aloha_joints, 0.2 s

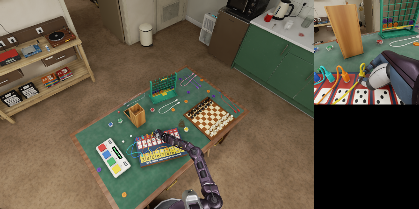R joints 79 13 -115 50 47 -9 116, 701 13 59, 19 69 -69, 96 -26 1, 3, tips 17 28 104, 14 49 106, 6 38 53, -9 36 47, -18 35 43. Torso joints 602. Base. Camera 23 167 1472, 56 -16 -81, -27 -96 0
[1.375, 0.233, -2.005, 0.878, 0.820, -0.164, 2.032, 0.04, 0.017, 0.028, 0.104, 0.014, 0.049, 0.106, 0.006, 0.038, 0.053, -0.009, 0.036, 0.047, -0.018, 0.035, 0.043, 0.602, 0.000, 0.000, 0.000]

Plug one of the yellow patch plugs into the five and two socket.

[1.374, 0.227, -2.010, 0.872, 0.826, -0.161, 2.032, 0.10, 0.017, 0.025, 0.104, 0.013, 0.055, 0.106, 0.006, 0.038, 0.053, -0.009, 0.035, 0.047, -0.018, 0.035, 0.043, 0.603, 0.000, 0.000, 0.000]
